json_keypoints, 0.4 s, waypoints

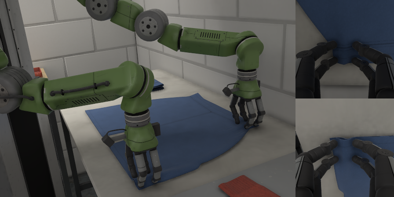R 373 -169 16, 0 0 -100, -57 82 0, 27, tips 18 -21 146, 18 22 146, -18 22 146, -18 -21 146. L 649 166 17, 0 0 -100, -58 82 0, 28, tips 18 22 147, 18 -23 146, -18 -22 147, -18 23 146. Base. Camera 559 -801 452, -23 92 -33, 97 21 -9
{"right": {"points": [372.7, -169.8, 135.9, 386.2, -188.5, 15.8, 359.4, -150.2, 15.9], "thumb": [18.4, -20.5, 146.3], "index": [18.4, 22.3, 145.9], "middle": [-18.4, 22.3, 146.1], "ring": [-18.4, -21.2, 146.4]}, "left": {"points": [648.4, 165.6, 136.7, 634.8, 185.8, 16.7, 662.7, 146.2, 16.7], "thumb": [18.4, 21.8, 146.9], "index": [18.4, -22.6, 146.4], "middle": [-18.4, -21.9, 146.6], "ring": [-18.4, 22.7, 146.3]}, "base": [0.0, 0.0, 0.000]}

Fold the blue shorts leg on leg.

{"right": {"points": [369.6, -166.3, 133.4, 379.8, -180.8, 13.3, 359.0, -151.2, 13.4], "thumb": [18.4, -14.0, 146.2], "index": [18.4, 17.5, 146.7], "middle": [-18.4, 16.4, 146.1], "ring": [-18.4, -14.5, 146.4]}, "left": {"points": [645.0, 169.5, 133.4, 635.4, 183.8, 13.4, 655.0, 155.8, 13.3], "thumb": [18.4, 13.0, 146.5], "index": [18.4, -16.1, 146.4], "middle": [-18.4, -14.3, 146.6], "ring": [-18.4, 16.3, 146.6]}, "base": [-0.1, -0.3, 0.000]}
